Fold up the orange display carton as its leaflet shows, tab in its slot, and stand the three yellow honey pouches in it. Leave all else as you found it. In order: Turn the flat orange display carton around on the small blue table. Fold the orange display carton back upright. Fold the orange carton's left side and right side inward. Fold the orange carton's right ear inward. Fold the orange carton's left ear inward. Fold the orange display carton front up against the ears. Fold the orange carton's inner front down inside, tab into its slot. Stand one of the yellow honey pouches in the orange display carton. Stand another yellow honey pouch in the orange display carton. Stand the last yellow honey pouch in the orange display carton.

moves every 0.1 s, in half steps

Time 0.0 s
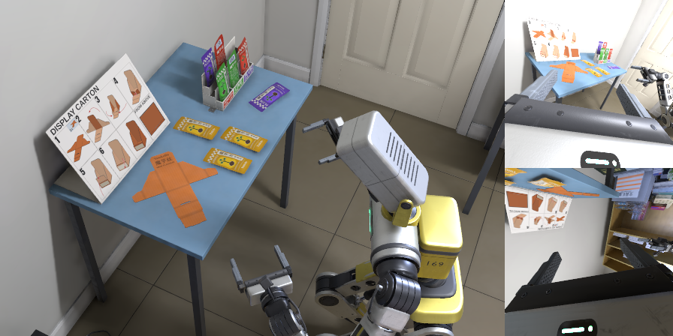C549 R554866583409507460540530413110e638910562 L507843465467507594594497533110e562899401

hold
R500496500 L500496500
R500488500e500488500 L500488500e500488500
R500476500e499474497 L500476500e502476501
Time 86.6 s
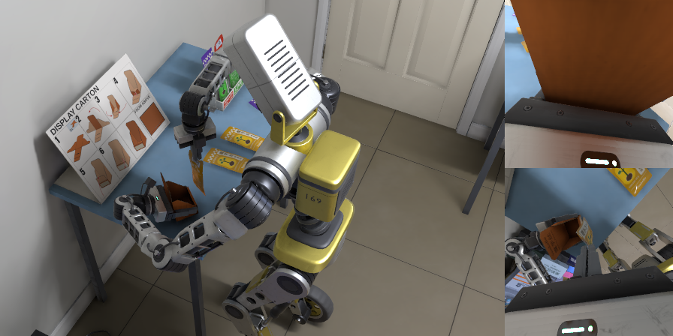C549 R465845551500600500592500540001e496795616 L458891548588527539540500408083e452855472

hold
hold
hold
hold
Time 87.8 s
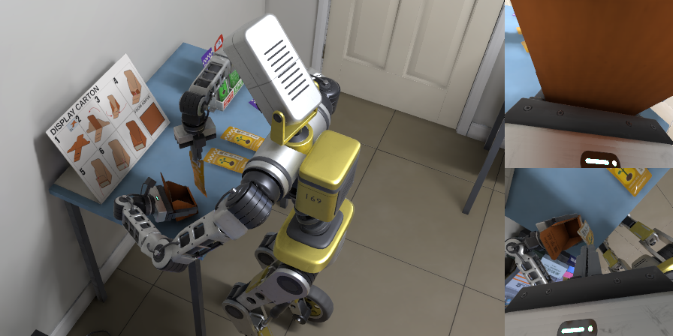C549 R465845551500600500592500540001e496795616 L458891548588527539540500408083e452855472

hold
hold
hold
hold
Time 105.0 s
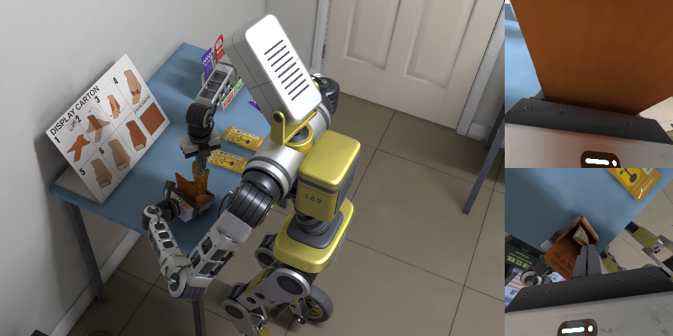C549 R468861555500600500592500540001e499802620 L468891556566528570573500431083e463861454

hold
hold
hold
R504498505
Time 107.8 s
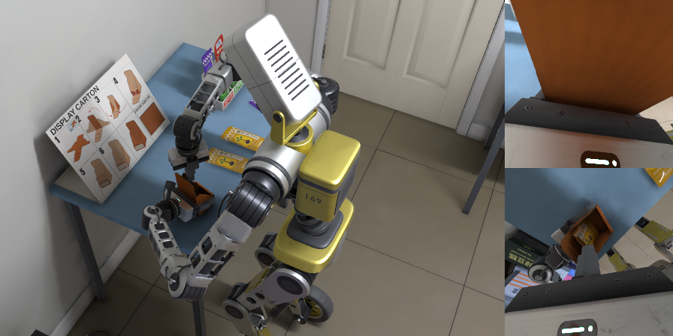C549 R459863546500600500592500540000e492804610 L468891556566527570573500431083e463861454

hold
R500490500500500500515
R500476500
R500456500
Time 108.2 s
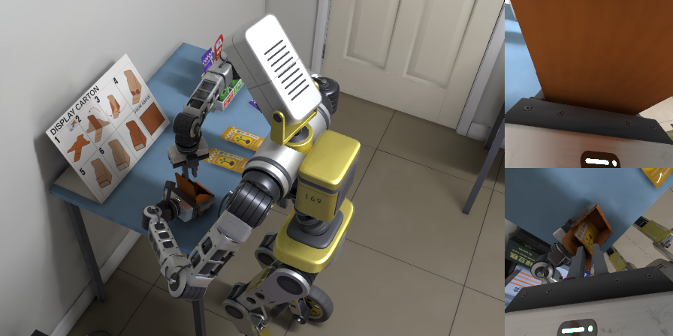C549 R459860546500600500592500540015e492803610 L468891556566527570573500431083e463861454

R502446508501504498500
R508458544499518497500
R518482587499536497500
R524510611499546497500
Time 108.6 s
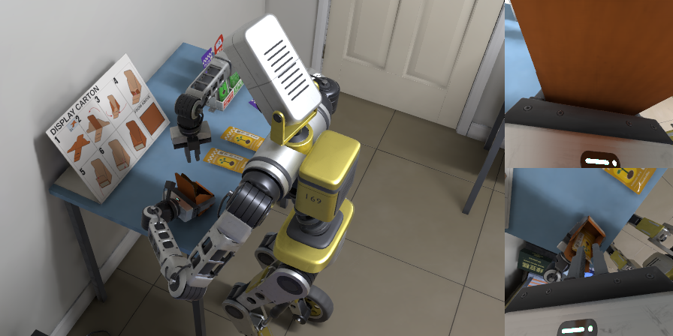C549 R462853559501600500597499522015e498799618 L468891556566527570573500431083e463861454

R527536617501548496500
R526556615501548496500
R524568611499546497500
R523576605501544498500
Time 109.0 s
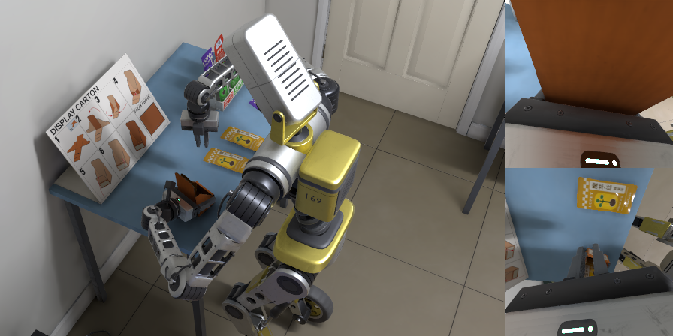C549 R467865583503600498599497487015e515805633 L468891556566528570573500431083e463861454

R520580598502542497500
R518578584502536497500
R516572569501528498500
R511556551500520500500
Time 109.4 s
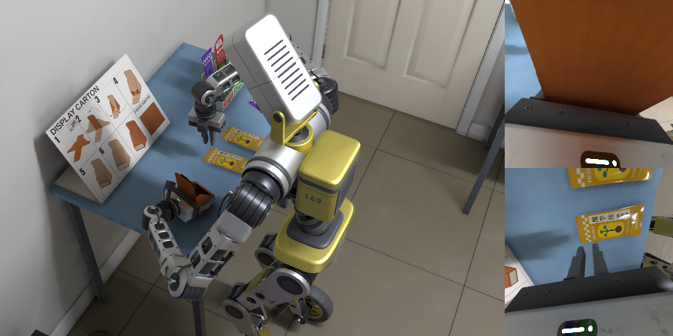C549 R471880599505600498593495464015e528812639 L468891556566528570573500431083e463861454

R506538533500514500500
R503520517500508500500
hold
hold
hold
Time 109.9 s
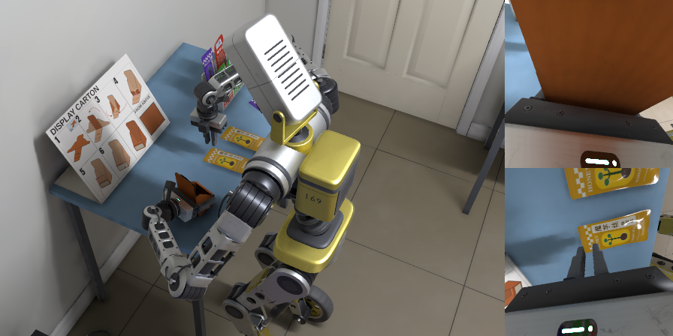C549 R472886604505600498591495458015e531814640 L468891556566527570573500431083e463861454

hold
R492528497500498500517e487508494
R486556495500496500500e477520487
R489562498 L500500500
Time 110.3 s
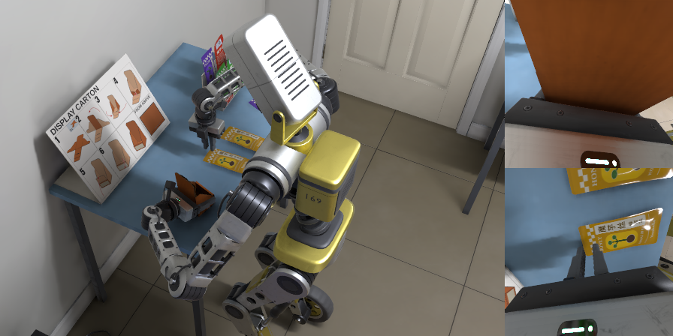C549 R470893603505600498591495459015e528816638 L468891556566528570573500431083e463861454

R496552499
R500536500
R500522500
R500510500
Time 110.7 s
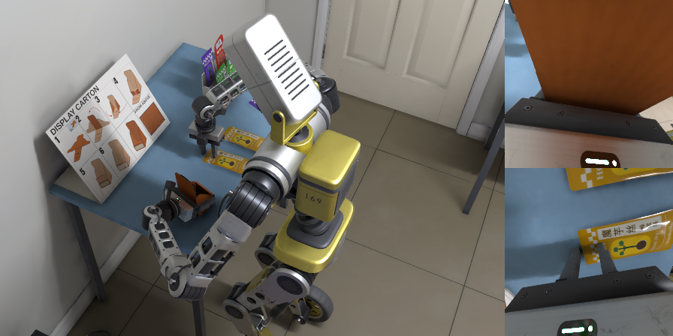C549 R470900604505600498591495459032e527820637 L468891556566527570573500431083e463861454

hold
hold
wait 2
R500500500500500500468
hold
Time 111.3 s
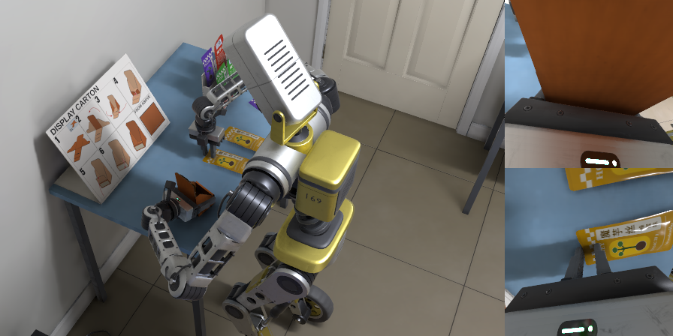C549 R470901603505600498591495459021e527820637 L468891556566527570573500431083e463861454

hold
hold
hold
R500502500
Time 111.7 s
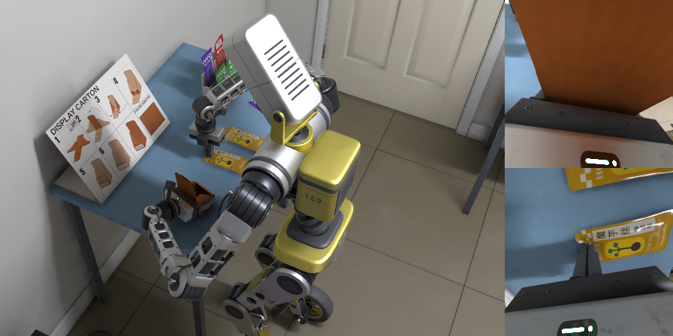C549 R470900603505600498591495459002e527820637 L468891556566528570573500431083e463861454

R501496498
R504480498
R507460497
R513438495
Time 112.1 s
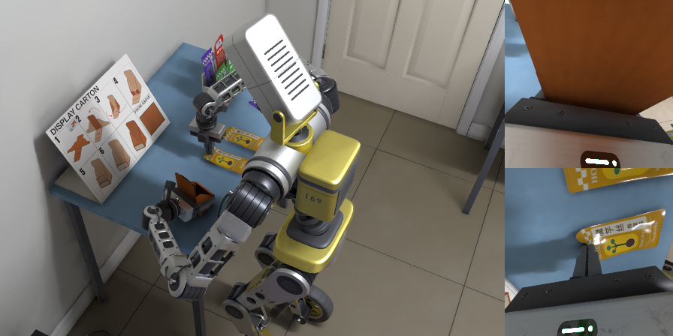C549 R471894603504600498591495459002e528818638 L468891556566527570573500431083e463861454

R523422491
R535412485
R538406475501494498500
R538404458500480500500
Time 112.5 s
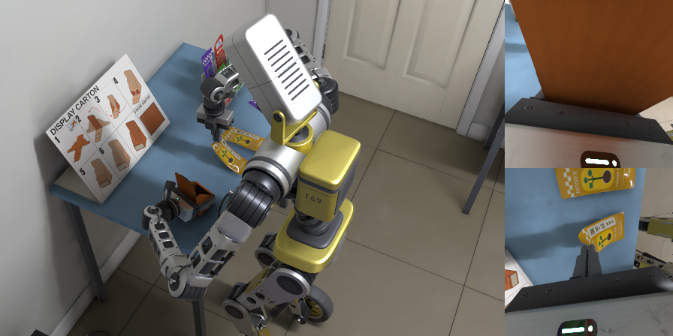C549 R479875598504600498593496463002e534810641 L468891556566527570573500431083e463861454

R533406448500466500500e494458501
R525412445500460500500e482456498 Le502502501
R515422445498458499500
R508432450498460499500
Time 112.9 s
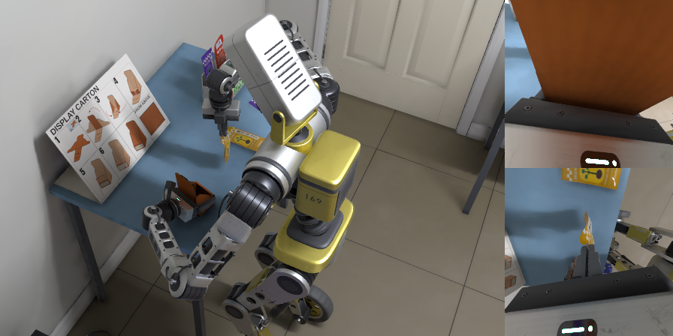C549 R483856587504600499600496491002e531801641 L468891556566527570573500431083e464862454

R499442456499462502500
R491460460499462502500
R484474463499460502500
R481486460499458502500
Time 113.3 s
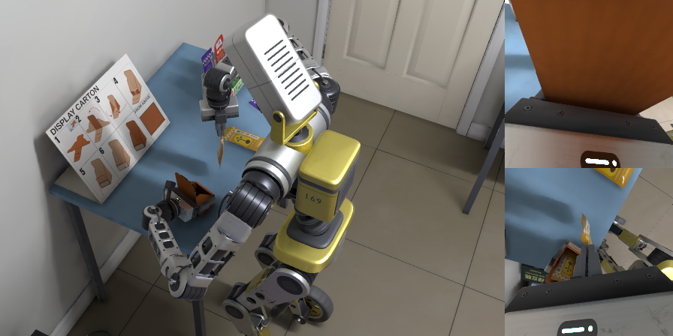C549 R481848578502600500598498521002e523797637 L468891556566528570573500431083e464862454

R481492460499458502500
R481494460499458502500
R481494463499460502500
R482496466499464502500
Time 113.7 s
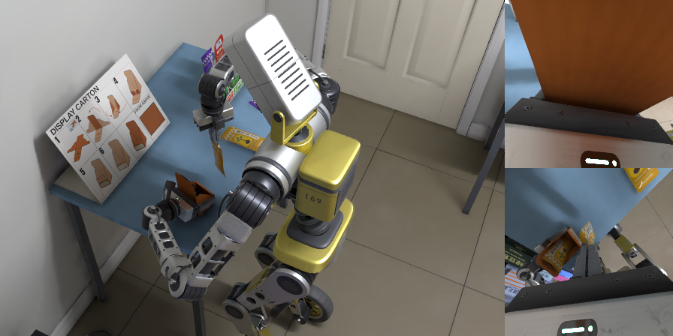C549 R477847569502600500587498550002e514797632 L468891556566528570573500431083e464862454

R486496471499470502500
R490496476499476502500
R491498482501482503500e485490487
R493498486501484503500
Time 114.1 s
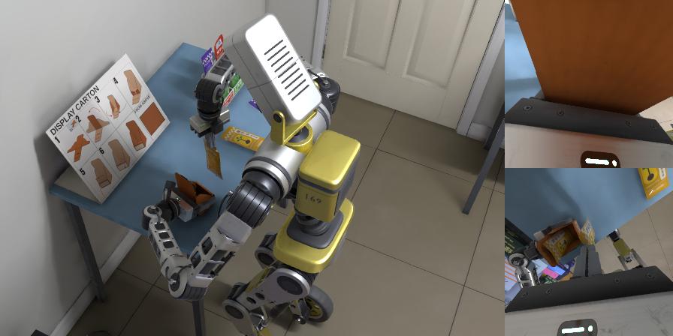C549 R475846565500600500577500564002e509796628 L468891556566527570573500431083e464862454

R493496486500484500500
R492496483500482500500
R491498484500484500500
R496500492499490502500
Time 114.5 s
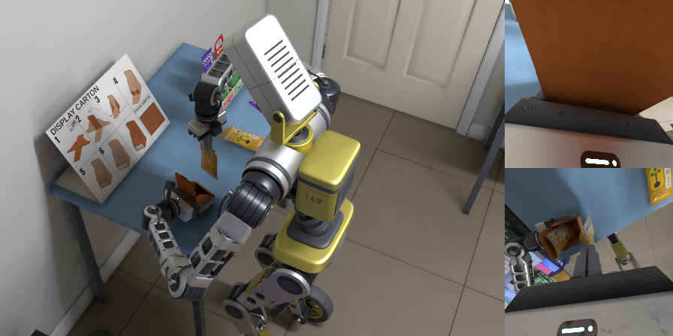C549 R473846561500600500570500572002e505795626 L468891556566528570573500431083e464862454

hold
R502500501500500500500
hold
hold
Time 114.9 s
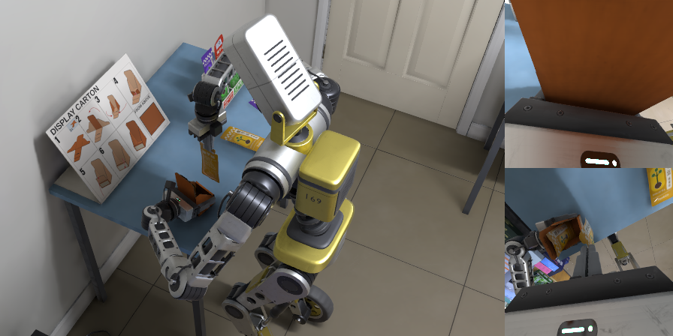C549 R473846561500600500569500573002e506795626 L468891556566528570573500431083e464862454

hold
hold
hold
hold
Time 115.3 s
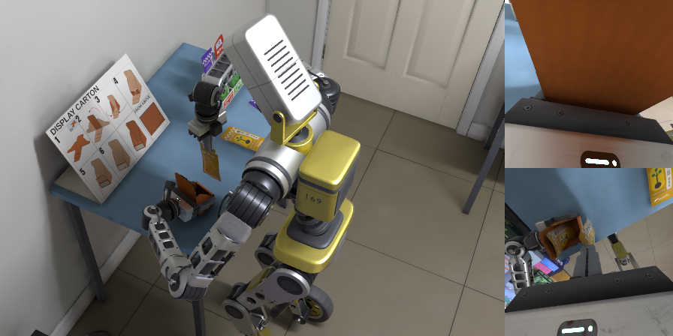C549 R473846561500600500569500573002e506795626 L468891556566528570573500431083e464862454

hold
hold
hold
hold
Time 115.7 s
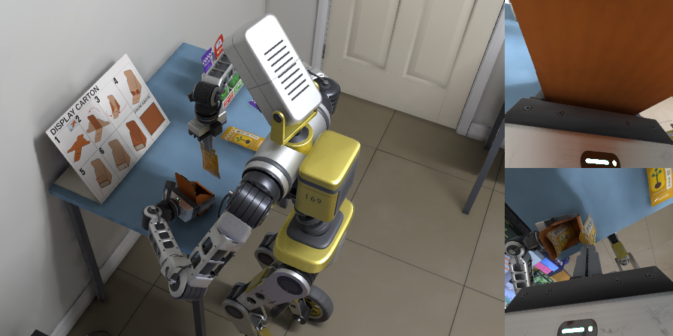C549 R473846561500600500569500573002e506795626 L468891556566527570573500431083e464862454

hold
R491500489 L498500503
R480502479 L494500505
R477504477 L494500505
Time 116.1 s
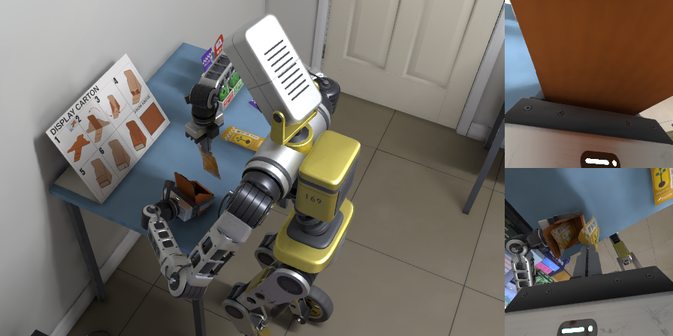C549 R471846559500600500569500573002e503795624 L468891556566527570573500431083e463862455

R480504479 L493500507
R484502482 L493500507
R485502483 L494500505
R485502483
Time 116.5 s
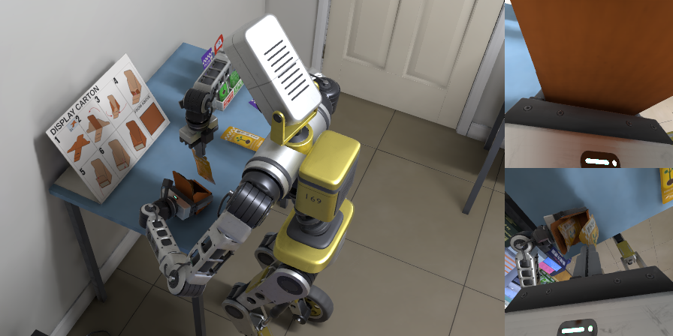C549 R467846554500600500569500573002e499795619 L466891558566527570573500431083e463862457

R486502485 L499498502
R487504487
R489506488
R491512489
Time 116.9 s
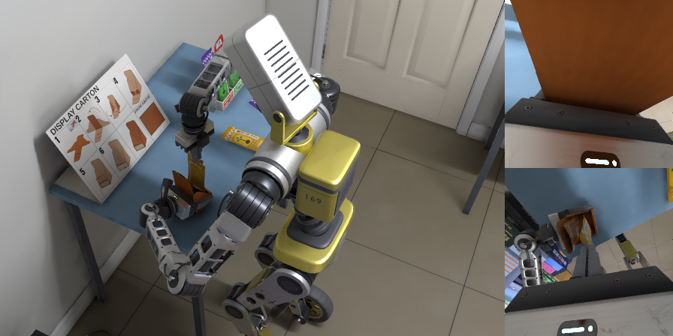C549 R464848552500600500569500573002e497796616 L466891558566528570573500431083e463862457

R491518492
R490526490
R491530489 L501500498
R495534494 L502500497
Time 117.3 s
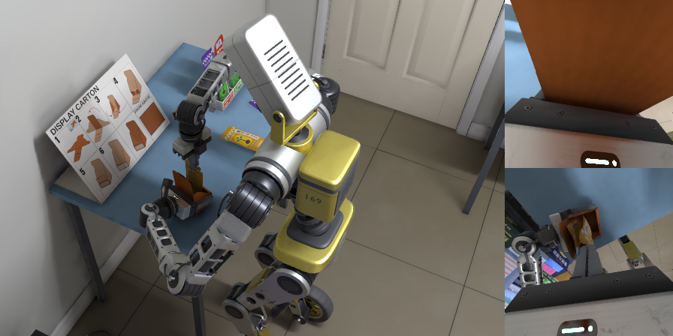C549 R462853550500600500569500573002e495799614 L466891558566528570573500431083e463862457

R500534500 L505500496
R502530504
R503524502 L502502497
R502518501 L502502497
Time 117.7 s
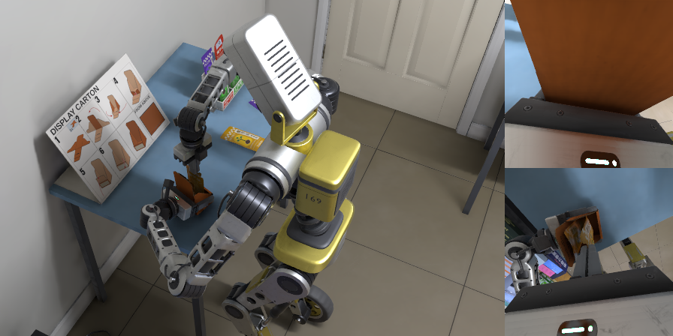C549 R463860550500600500569500573002e495802614 L467891557566527570573500431083e463862456

R500512500
hold
hold
hold
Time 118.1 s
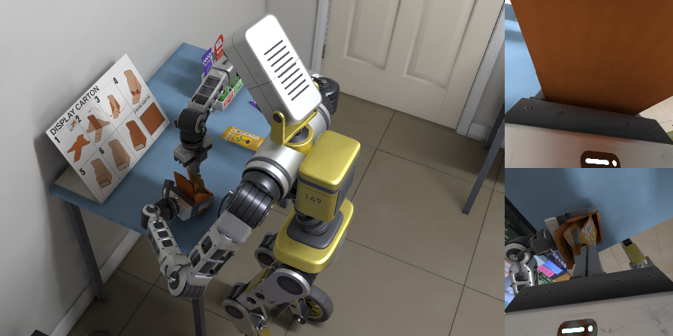C549 R463861550500600500569500573002e495803614 L467891557566527570573500431083e463862455

R502504501
R501508503
R501510503
R499508502
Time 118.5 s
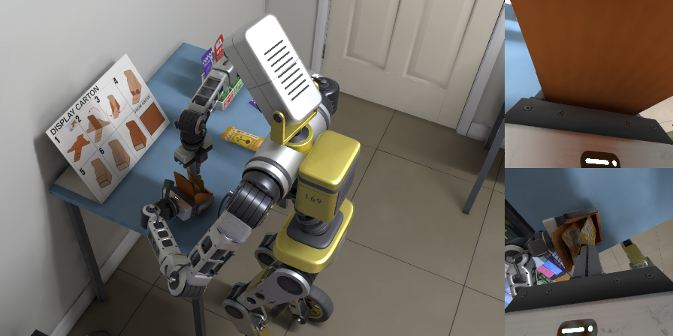C549 R463863550500600500569500573002e495804615 L467891557566528570573500431083e463862455

R495504497
R492502494
R488502489
R486504488
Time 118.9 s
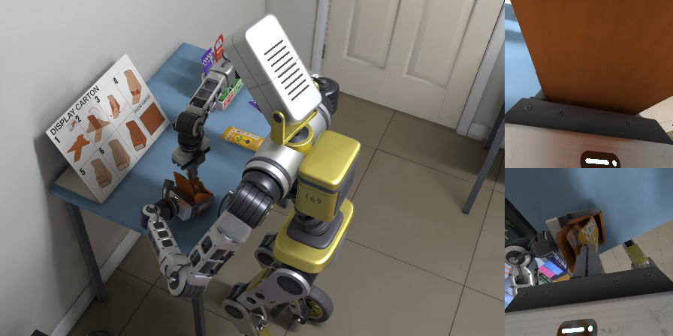C549 R461863549500600500569500573002e494804613 L467891557566528570573500431083e463862455

R486504488
R488504492
R493502496
hold
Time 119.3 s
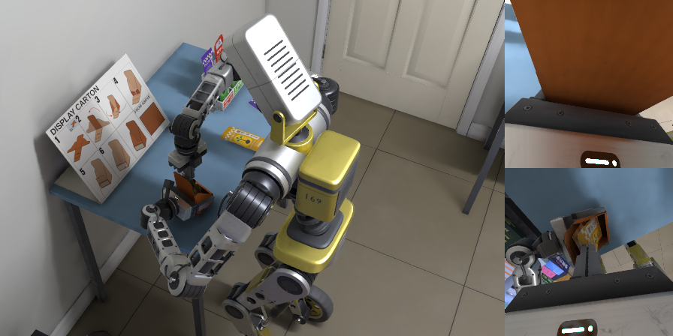C549 R459864547500600500569500573002e493805611 L467891557566528570573500431083e463862456

hold
hold
R500500500500500500513
hold
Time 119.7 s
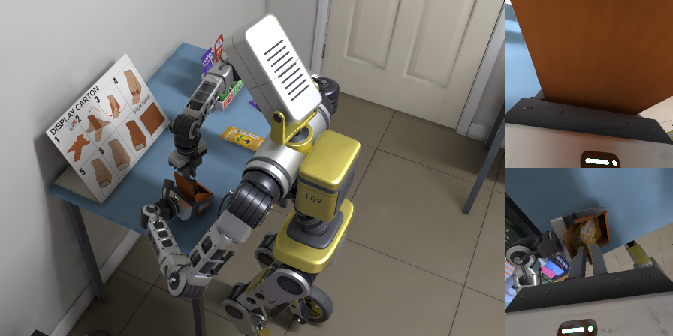C549 R459864547500600500569500573015e493805611 L467891557566527570573500431083e463862456

hold
hold
R500496500
R500484500
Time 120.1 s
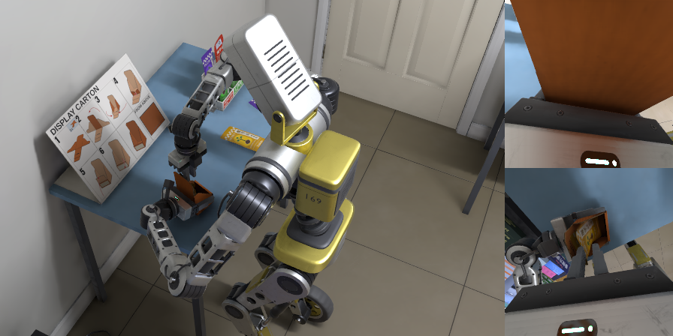C549 R459863547500600500569500573015e493805611 L467891557566527570573500431083e463862456

R500468500
R500450500
R503442509500504500500
R515452546500522500500
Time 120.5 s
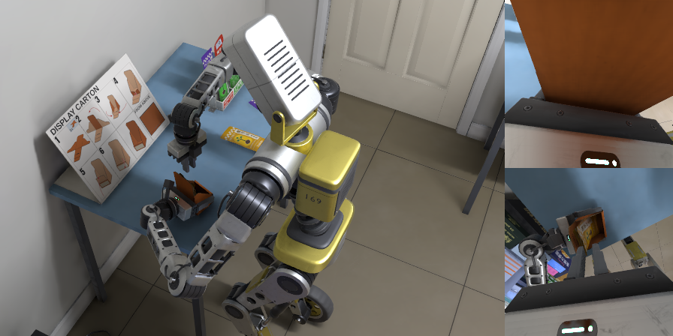C549 R459852549500600500571500570015e493800612 L467891557566527570573500431083e463862455

R528474587499538497500
R537500610499548497500
R538518615502552497500
R539530616502554497500
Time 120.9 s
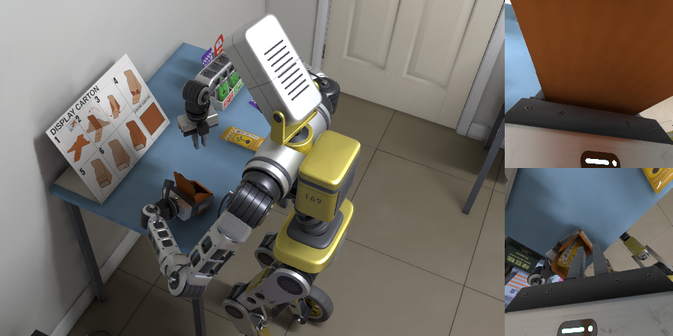C549 R467853573501600500592499540015e508799628 L467891557566527570573500431083e463862455

R539536616499552497500
R539542614499550497500e598512555
R537548610502550497500
R535552608502550497500
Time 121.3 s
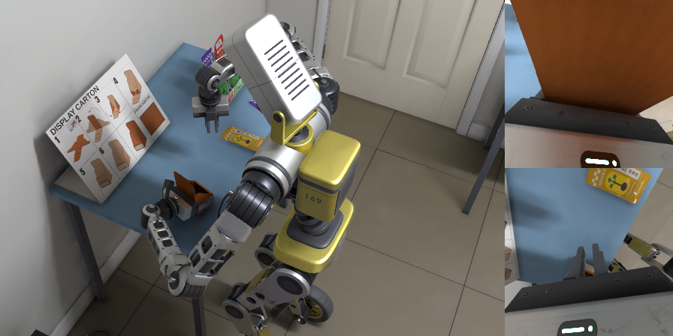C549 R474861595503600499600497507015e529803640 L467891557566527570573500431083e463862456

R535558606501548498500
R534564603501546498500
R535568598501546498500
R530564588501540498500
